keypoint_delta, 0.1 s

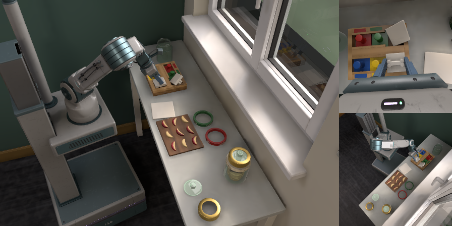R -57 1006 1239, 46 88 15, 31 0 -95, 47. Base. Camera 1079, 0 71 70, 100 1 0

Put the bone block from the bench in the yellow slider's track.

R500503500500502493496501505 B500500500
